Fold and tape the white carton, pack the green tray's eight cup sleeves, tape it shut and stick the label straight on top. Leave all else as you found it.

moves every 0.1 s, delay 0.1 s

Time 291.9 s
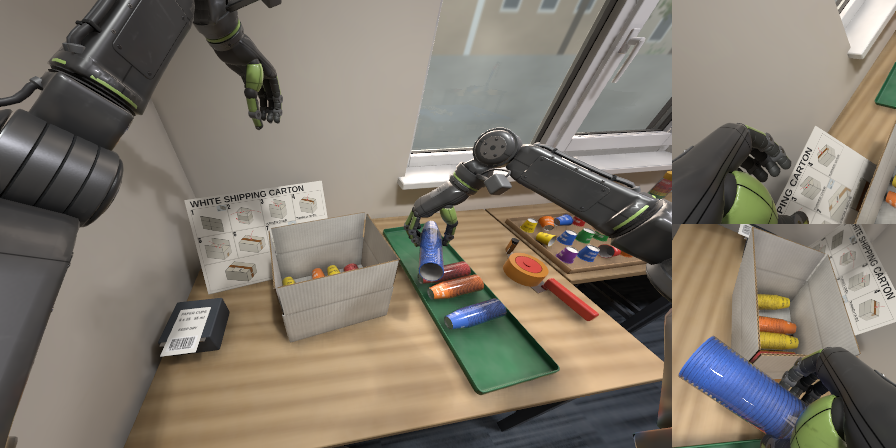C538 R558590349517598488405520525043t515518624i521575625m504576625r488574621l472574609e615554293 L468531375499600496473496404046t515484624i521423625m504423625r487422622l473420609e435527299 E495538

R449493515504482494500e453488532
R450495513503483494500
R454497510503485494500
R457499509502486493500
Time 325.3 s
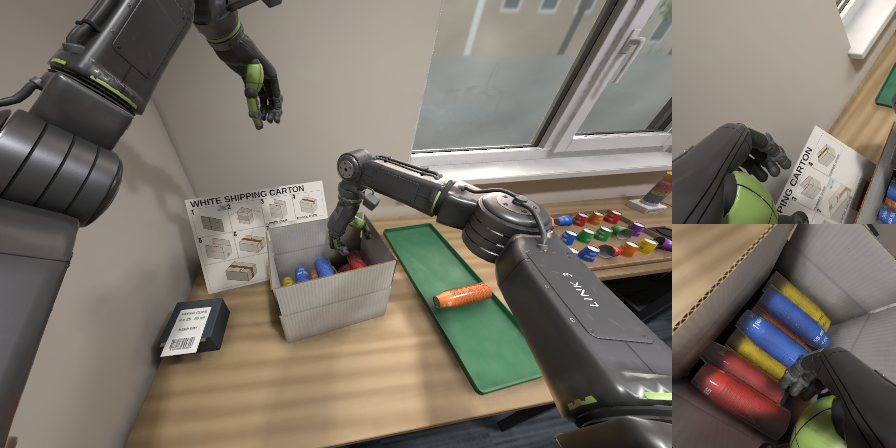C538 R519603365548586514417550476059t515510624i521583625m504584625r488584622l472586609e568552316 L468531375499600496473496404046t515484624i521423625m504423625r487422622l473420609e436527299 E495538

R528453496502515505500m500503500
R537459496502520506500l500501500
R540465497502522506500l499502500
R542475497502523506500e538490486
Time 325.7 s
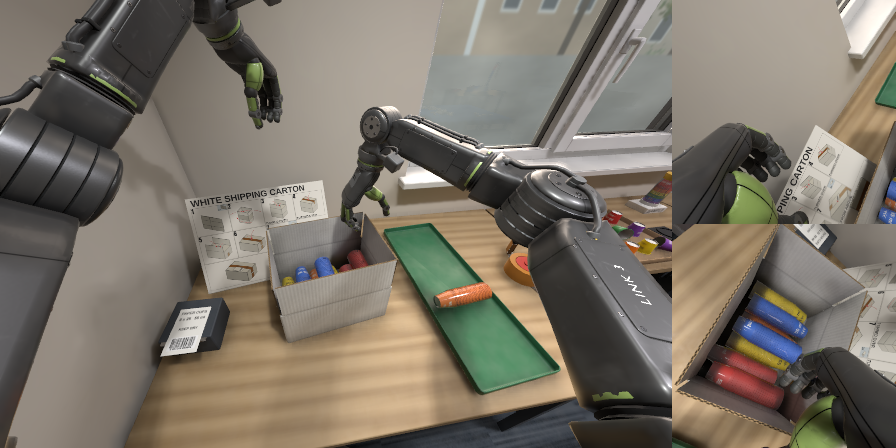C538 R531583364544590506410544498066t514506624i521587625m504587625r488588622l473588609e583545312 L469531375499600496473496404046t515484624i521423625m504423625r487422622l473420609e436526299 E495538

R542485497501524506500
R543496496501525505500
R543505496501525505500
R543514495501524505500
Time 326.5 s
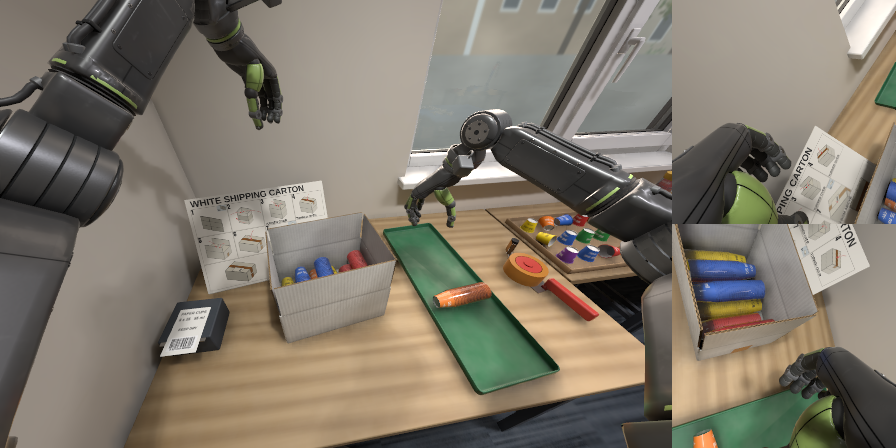C538 R568590360525595483427530561066t514506624i521587625m504587625r488588622l472590609e616553292 L468531375499600496473496404046t515484624i521423625m504423625r487422622l473420609e435527299 E495538

R537533490501520502500
R535532491501520502500
R534532491501519501500
R531530491501517501500
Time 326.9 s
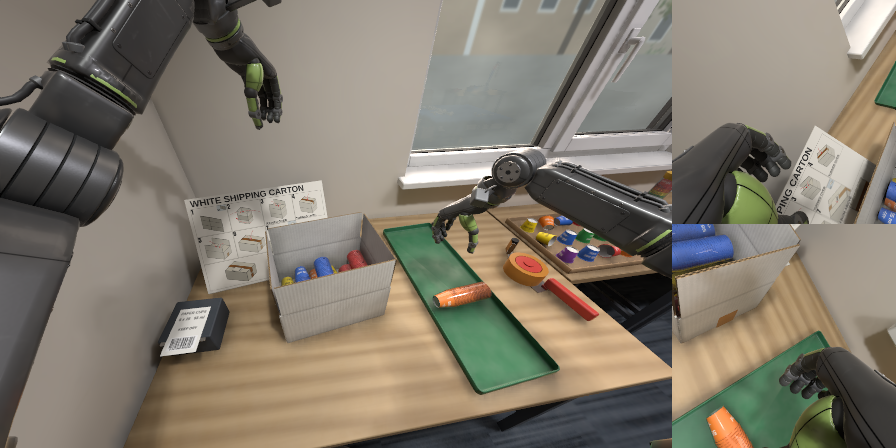C538 R583603356516596479446526580066t514506624i521587625m504587625r488588622l472590609e624557283 L468531375499600496473496404046t515484624i521423625m504423625r487422622l473420609e435527299 E495538

R529527492501516501500
R525523493501514500500
R522520494501512500500
R518516495501511500500
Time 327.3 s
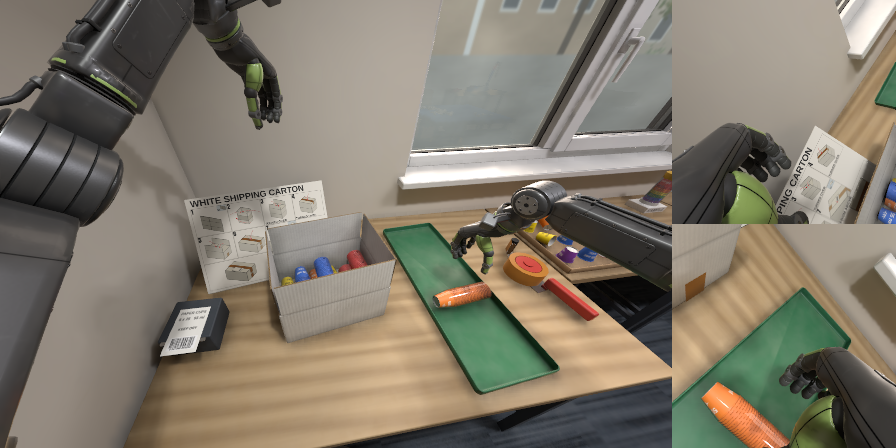C538 R597616353508597477468525592066t514506624i521587625m504587625r488588622l472590609e630561272 L468531375499600496473496404046t515484624i521423625m504423625r487422622l473420609e435527299 E495538

R515512496500509500500
R508506497500505500500
hold
hold
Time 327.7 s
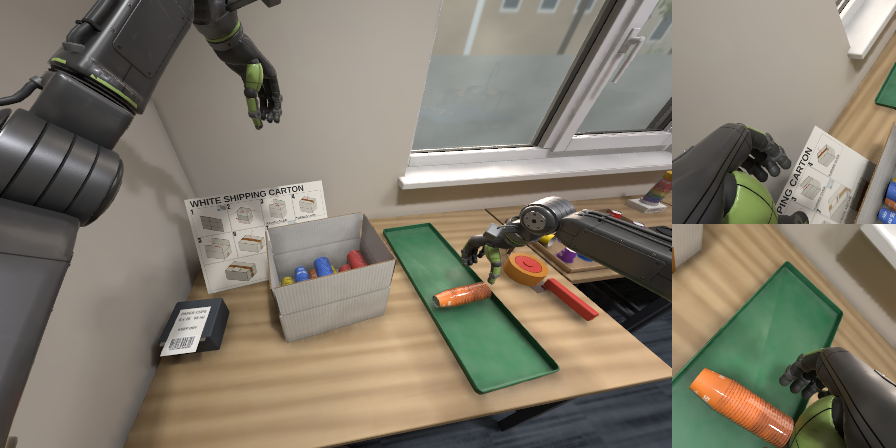C538 R602621352505597476479524595066t514506624i521587625m504587625r488588622l472590609e631562270 L468531375499600496473496404046t515484624i521423625m504423625r487422622l473420609e435527299 E495538

hold
hold
R498498500
hold
R498498499
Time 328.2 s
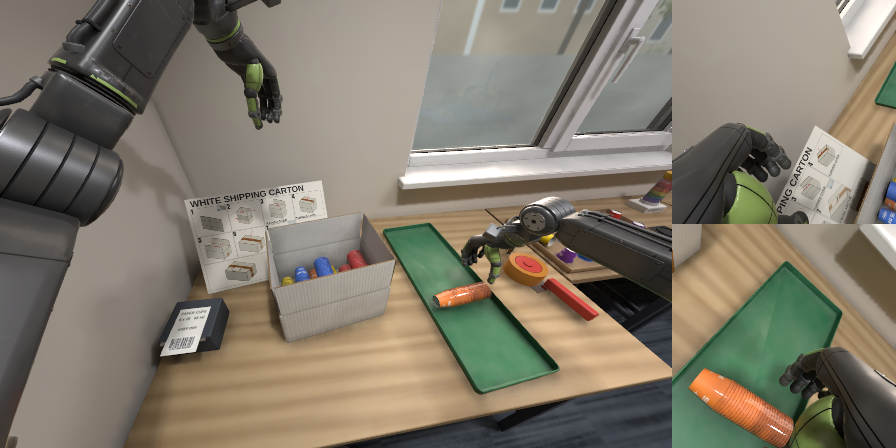C538 R602621352506597476478524595066t514506624i521587625m504587625r488588622l472590609e631562270 L468531375499600496473496404046t515484624i521423625m504423625r487422622l473420609e435527299 E495538

hold
R499498499
hold
R501506499t501501500m500499500
R505520499
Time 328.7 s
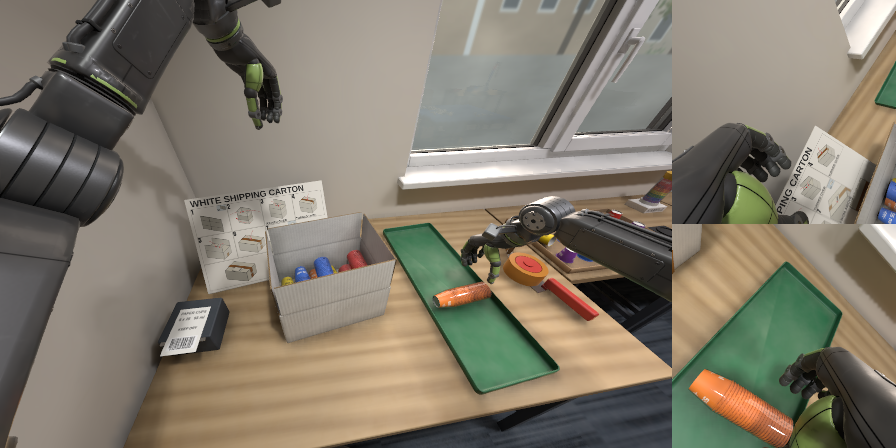C538 R602621352505597477478524595066t515506624i521587625m504587625r488588622l472590609e631562270 L468531375499600496473496404046t515484624i521423625m504423625r487422622l473420609e435527299 E495538

R505532499e498505504
R502538499e497507505
R500536499e496509507
R499532498e496510507
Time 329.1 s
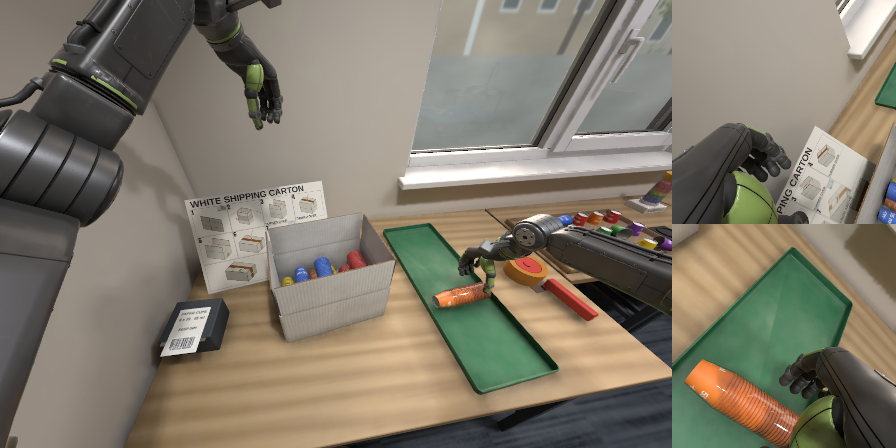C538 R604634352506597476478524595065t515507624i521587625m504587625r488588622l472590609e630565271 L468531375499600496473496404046t515484624i521423625m504423625r487422622l473420609e435527299 E495538

R499526498e496507507
R499520499
R499513499
R499508499
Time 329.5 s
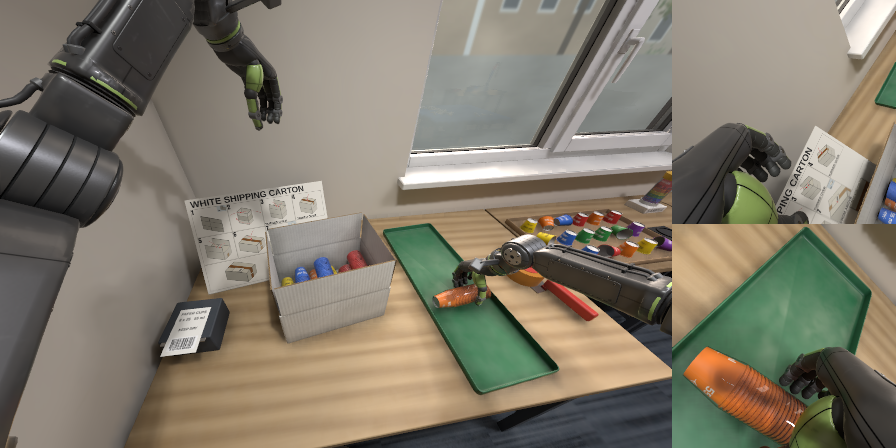C538 R604648352506597476478524595065t515507624i521587625m504587625r488588622l472590609e629568274 L468531375499600496473496404046t515484624i521423625m504423625r487422622l473420609e435527299 E495538

R499504499
hold
hold
Rt500505500i500495500m500495500r500495500l500496500
